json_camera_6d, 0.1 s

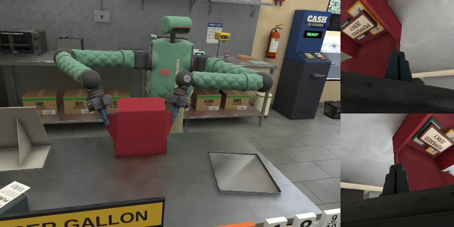R -284 42 1122, 36 93 10, 50 -28 82, 2. L 8 30 1200, -29 95 -7, 86 23 -45, 2. Base. Camera 1445, 6 -92 -38
{"right": {"position": [-0.284, 0.042, 1.122], "rotation": [-0.786, 0.243, 0.568, 0.504, -0.281, 0.817], "gripper": 0.002}, "left": {"position": [0.008, 0.030, 1.200], "rotation": [0.417, 0.195, 0.888, 0.861, 0.229, -0.455], "gripper": 0.002}, "base": [0.000, 0.000, 0.000]}

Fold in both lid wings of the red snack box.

{"right": {"position": [-0.274, 0.039, 1.136], "rotation": [-0.628, 0.196, 0.753, 0.727, -0.197, 0.657], "gripper": 0.000}, "left": {"position": [-0.008, 0.028, 1.207], "rotation": [0.185, 0.163, 0.969, 0.969, 0.132, -0.207], "gripper": 0.000}, "base": [0.000, 0.000, 0.000]}
